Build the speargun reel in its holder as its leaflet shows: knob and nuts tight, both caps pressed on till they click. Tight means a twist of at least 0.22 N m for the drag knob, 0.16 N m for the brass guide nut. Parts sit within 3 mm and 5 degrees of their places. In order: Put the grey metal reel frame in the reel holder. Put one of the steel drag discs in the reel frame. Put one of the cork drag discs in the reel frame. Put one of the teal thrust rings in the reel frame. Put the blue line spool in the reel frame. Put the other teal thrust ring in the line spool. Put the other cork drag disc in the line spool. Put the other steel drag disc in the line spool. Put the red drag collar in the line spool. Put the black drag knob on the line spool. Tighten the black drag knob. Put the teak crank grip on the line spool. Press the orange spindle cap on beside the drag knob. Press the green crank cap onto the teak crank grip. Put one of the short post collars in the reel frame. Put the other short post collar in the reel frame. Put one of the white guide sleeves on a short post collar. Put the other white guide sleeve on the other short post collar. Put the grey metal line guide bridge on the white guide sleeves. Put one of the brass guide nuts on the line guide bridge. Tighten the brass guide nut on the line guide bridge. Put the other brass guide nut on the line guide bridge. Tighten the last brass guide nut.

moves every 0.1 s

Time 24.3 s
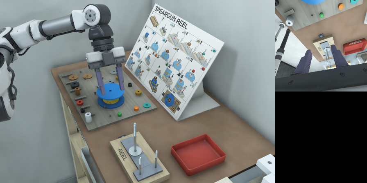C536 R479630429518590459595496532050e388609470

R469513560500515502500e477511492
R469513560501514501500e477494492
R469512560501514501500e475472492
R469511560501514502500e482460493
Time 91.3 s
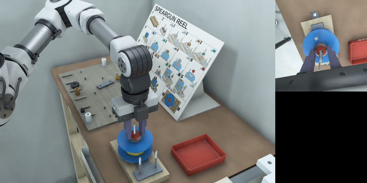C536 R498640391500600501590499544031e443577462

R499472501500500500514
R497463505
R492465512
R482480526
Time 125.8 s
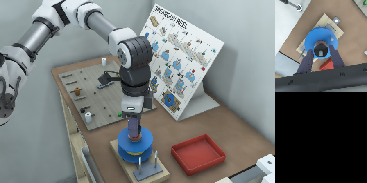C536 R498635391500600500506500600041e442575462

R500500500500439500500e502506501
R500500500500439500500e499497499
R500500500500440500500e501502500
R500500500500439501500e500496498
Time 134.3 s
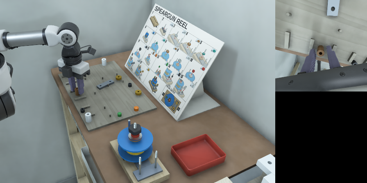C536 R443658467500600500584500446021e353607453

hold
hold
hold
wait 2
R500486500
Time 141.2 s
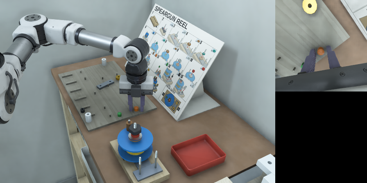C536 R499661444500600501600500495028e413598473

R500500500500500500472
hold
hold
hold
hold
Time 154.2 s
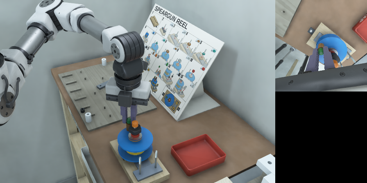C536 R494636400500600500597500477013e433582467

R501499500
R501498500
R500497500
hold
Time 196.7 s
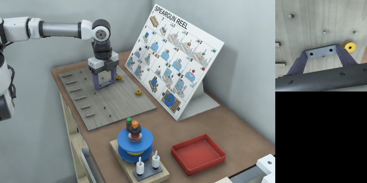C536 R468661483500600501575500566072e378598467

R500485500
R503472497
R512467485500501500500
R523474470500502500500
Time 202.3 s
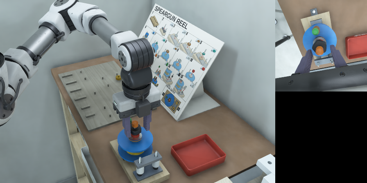C536 R498635391501600501590499544039e446580462

R470500558
R471501558500500500500
R473502560e435520514
R476503561
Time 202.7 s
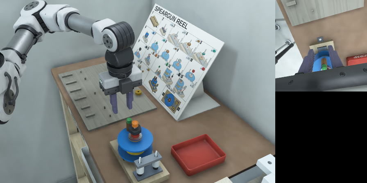C536 R487635415501600500590499544036e419586471

R479503562500499501500
R482503563
R485505563
R489507564e465499494
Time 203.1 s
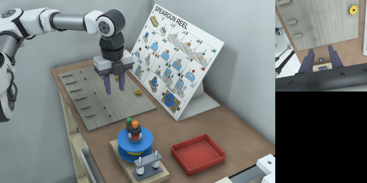C536 R481637441501600500589500545036e398593472

R493508565e471494494
R496507566e482498496
R498508565e492506499
R500509565
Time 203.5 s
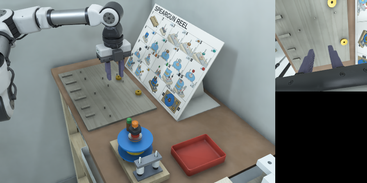C536 R480640467500600500589500545036e390593470

R500510565
R500512563
R501515557
R502519538
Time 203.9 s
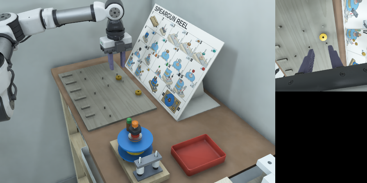C536 R480645491500600500589500545036e391596471

R502521519
R501515506
R501507502500499500500
R501501500
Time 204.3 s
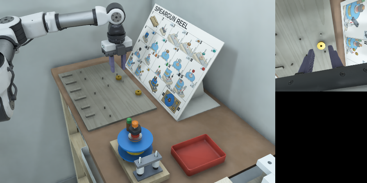C536 R480650494500600500589500546036e393599471

hold
hold
hold
R501512499
R501524499501500500500
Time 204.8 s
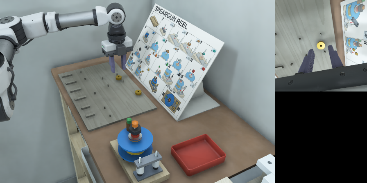C536 R480651494500600500589500546036e393600471

R500528499
R500520500
R500511500
hold
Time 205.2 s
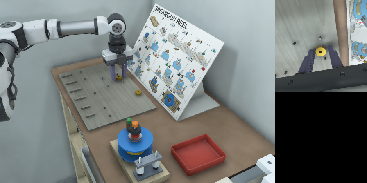C536 R481660494500600501589499546036e392604471

hold
R500500500500500500464
hold
hold
hold
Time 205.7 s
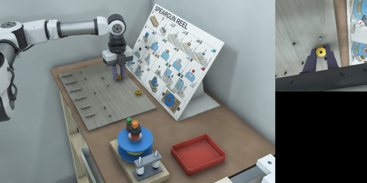C536 R481660494500600501589499546023e392604471

hold
hold
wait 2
R500486500
R501473497500499500500
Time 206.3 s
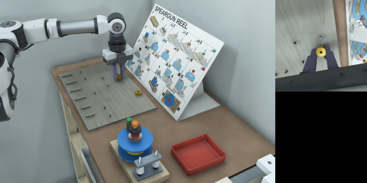C536 R481657494500600501589499546023e392603471

R507467484500491500500
R515472469500483500500
R522478456500475501500
R526484447499470501500
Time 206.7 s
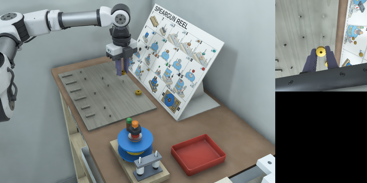C536 R487646480500600501574500567023e396596472

R528486443499468500500
R528487443500467499500
R528487443500467500500
R528487443500467500500
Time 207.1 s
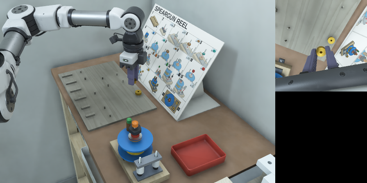C536 R497641457499600501537499593023e407590472

R528487443499467500500
R527487443500467500500e539485495
R526487442500467500500
R524488441500466499500
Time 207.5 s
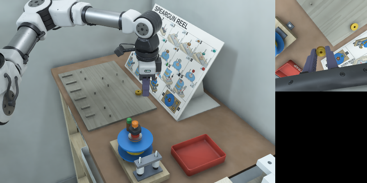C536 R506636436499600501498499600023e423583469

R520490439500466499500
R515492438500466500500
R510494436499466500500e539491486
R505496436499466500500e538497486
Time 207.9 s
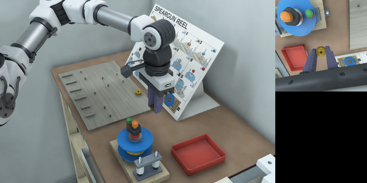C536 R512633411500600501452499588023e439575463

R501498436500466500500e538498484
R498499436500467500500e540499481
R496499438500469500500e538498479
R496501444500471500500e538505479
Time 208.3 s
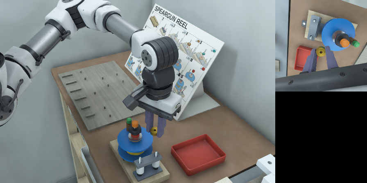C536 R511632382500600501416499554023e454575455

R497507460500479500500e529509485
R499512477500488500500
R500510492
R500504498
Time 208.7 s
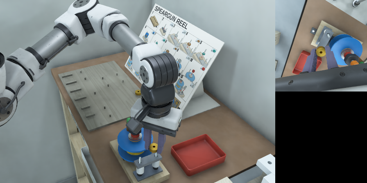C536 R510636374500600501408499540023e463577450

hold
hold
R504506505499499500500
R507511508
R506513507
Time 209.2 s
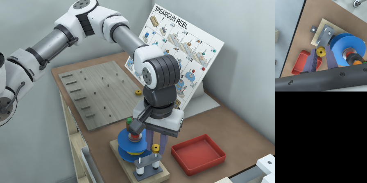C536 R512639375499600500408500540023e462579451

R503510503
R501506501
R500503500
hold
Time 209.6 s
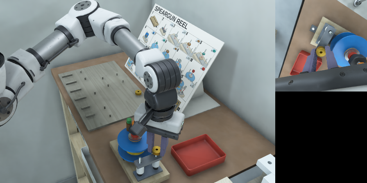C536 R512641376500600500408500540023e463580452

hold
hold
R500504500
R500509500
R500508500
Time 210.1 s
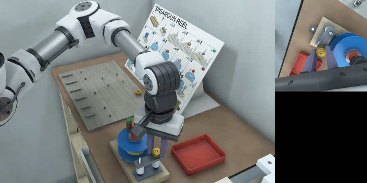C536 R512643376500600500408500540023e463581452

hold
hold
R500502500500523500500
R500501500500547500500
R501501500500560500500
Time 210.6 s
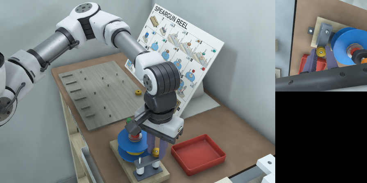C536 R512643376500600500424500565023e463583452

R501501500500560500500e505518501
R501501500500560500500
R500501500500560501500
R500501499500560501500
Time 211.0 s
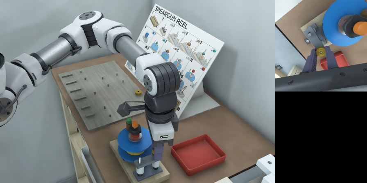C536 R512643376500600501486499599023e465589452

R500501499500560500500
R500501499500561500500
R500501499500561500500e504514499
R500501499500561500500
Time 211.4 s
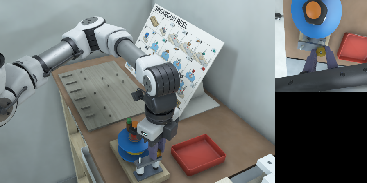C536 R512643376500600501571499570023e466593453

R500501499500560501500
R500501499500560501500
R500501500500560500500
R500501500500561500500e498496501
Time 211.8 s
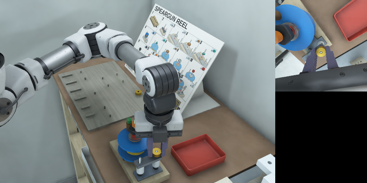C536 R512643376501600502600499495023e467597453

R499501500500561501500
R499501500500560500500
R499501500500560501500
R500501500500560501500
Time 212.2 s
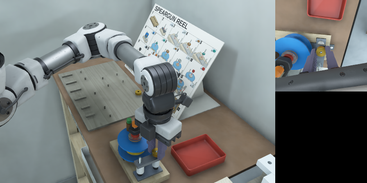C536 R512643376502600501571499429023e466598453

R500501500500560501500e499499501
R500501500500560500500e498491500
R500501500500560500500
R500501500500560500500
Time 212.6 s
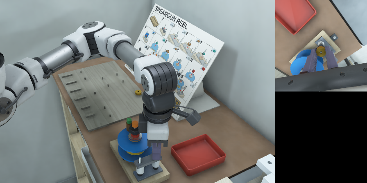C536 R512643376501600500485500401023e465597453

R500501500500556501500
R500501500500537500500
hold
R500501500500503500500
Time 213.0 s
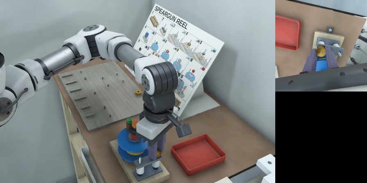C536 R512643376501600499436500423023e466599453

hold
hold
R500501500500499500514
R500501500500499500509
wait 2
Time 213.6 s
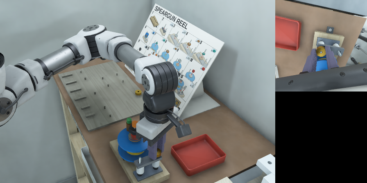C536 R512643376501600499436500423028e466599453

hold
hold
R500499500501487500500
R500496500501465501500
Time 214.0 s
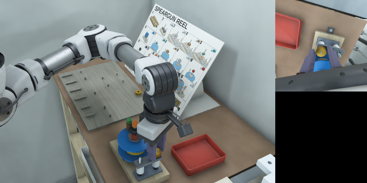C536 R512643376501600500446501416032e466599453

R501496500501447501500
R501497500500440500500
R500499500500439500500
R500500500500439500500
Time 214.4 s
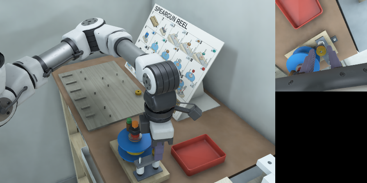C536 R512642376500600501525500403032e466594453

R500500500500440500500
R500500500500440499500e498490499
R500500500500439499500
R500500500500439500500
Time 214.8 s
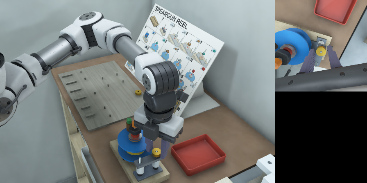C536 R512642376501600501589500454032e465589453

R500500500500439500500
R500500500500440500500
R500500500500440499500
R500500500500439499500
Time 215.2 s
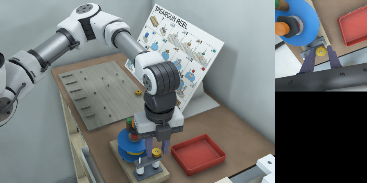C536 R512642376500600501597500526032e463583452

R500500500500439500500
R500500500500439500500
R500500501500439500500e497493500
R500500500500439499500e499501501
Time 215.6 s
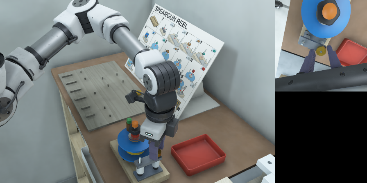C536 R512642376500600501535499594032e462576451

R500500500500440499500
R500500500500440500500e500502501
R500499500500439500500e500501501
R500500500500439500500
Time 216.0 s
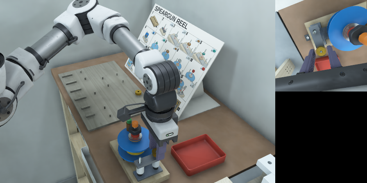C536 R512642376500600500453500588032e462577451

R500500500500439499500e500500500
R500500500500440499500
R500501500500440500500e499495498
R500500500500439500500e501499498
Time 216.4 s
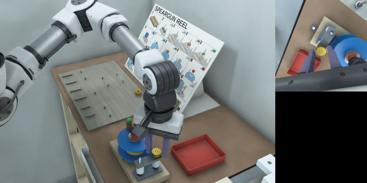C536 R512642376500600501403500524032e461575450

R500500500500452500469e502505500
R500500500500474500500
hold
hold
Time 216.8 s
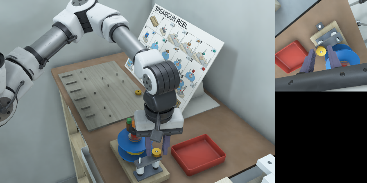C536 R512642376500600501401500490028e462576451

hold
hold
hold
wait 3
R500500500500524500500
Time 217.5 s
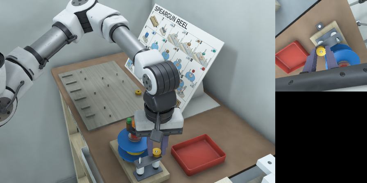C536 R512642376500600501400500492023e462576451

R500500500500547500500
R500500500500560500500e505520504
R500500500500560500500
R500500500500561501500
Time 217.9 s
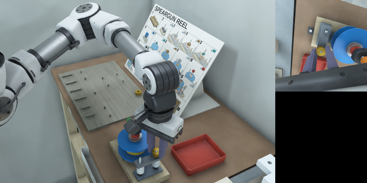C536 R512642376501600501426500567023e463582452

R500500500500561501500
R500500500500561500500
R500500500500560500500e504518501
R500500500500560500500
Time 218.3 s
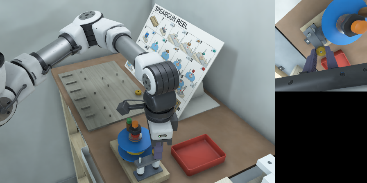C536 R512642376501600501490499600023e464588453

R500500500500561501500
R500500500500561501500
R500500499500561501500
R500500499500561500500
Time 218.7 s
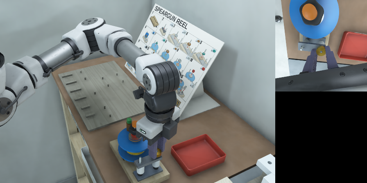C536 R512642376500600501568499573023e466593453

R500500500500561500500e503513499
R500500500500561501500
R500500500500561501500e500499500
R500500500500560501500e498492501
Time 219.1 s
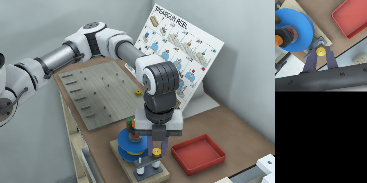C536 R512642376500600501600500497023e466597453

R500500500499560501500
R500500500500561501500
R500500500500561501500e502505499
R500500500500561500500e499494500
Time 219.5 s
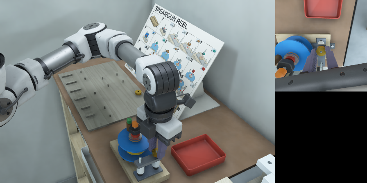C536 R512642376500600501556500417023e466597453

R500500500500560500500
R500500500500561500500
R500500500500561501500
R500500500500561501500
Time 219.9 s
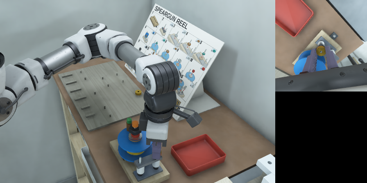C536 R512642376500600501475501403023e466598453

R500500500500557500500
R500500500500537500500
R500500500500515500500
hold
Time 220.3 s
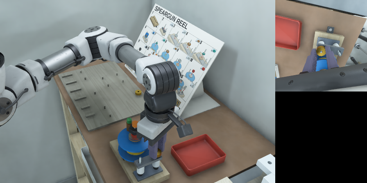C536 R512642376500600501437501423023e467600453

hold
R500500500500500500514
R500500500500500500509
hold
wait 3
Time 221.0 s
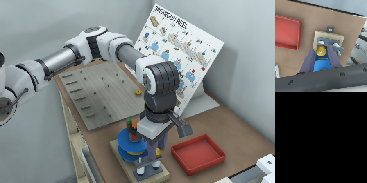C536 R512642376500600501437501423032e467600453

R500500500500496500500
R500500500500477500500
R500500500500455500500
R500500500500442500500
